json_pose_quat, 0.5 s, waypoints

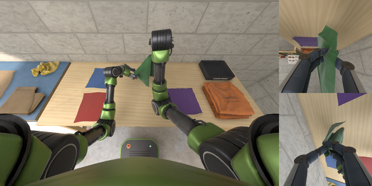R 631 -96 388, 39 -1 -92, -91 14 -39, 0, tips 0 -4 141, 12 5 144, -12 5 144. L 626 14 202, 12 -77 -63, 99 10 8, 0, tips 0 4 145, 12 -3 147, -12 -3 147. Base. Head 0 58. Camera 104 1 771, 53 0 -85, 0 -100 0
{"right": {"position": [0.631, -0.096, 0.388], "rotation": [0.150, -0.641, 0.740, -0.134], "gripper": 0.000, "thumb": [0.000, -0.004, 0.141], "index": [0.012, 0.005, 0.144], "middle": [-0.012, 0.005, 0.144]}, "left": {"position": [0.626, 0.014, 0.202], "rotation": [0.343, 0.619, 0.656, -0.263], "gripper": 0.000, "thumb": [0.000, 0.004, 0.145], "index": [0.012, -0.003, 0.147], "middle": [-0.012, -0.003, 0.147]}, "base": [0.000, 0.000, 0.000], "head": [0.000, 1.011]}

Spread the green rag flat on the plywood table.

{"right": {"position": [0.634, -0.103, 0.372], "rotation": [0.144, -0.643, 0.741, -0.129], "thumb": [0.000, 0.011, 0.133], "index": [0.012, -0.007, 0.138], "middle": [-0.012, -0.007, 0.138]}, "left": {"position": [0.631, 0.062, 0.233], "rotation": [0.273, 0.647, 0.699, -0.136], "thumb": [0.000, -0.021, 0.130], "index": [0.012, 0.018, 0.135], "middle": [-0.012, 0.017, 0.136]}}
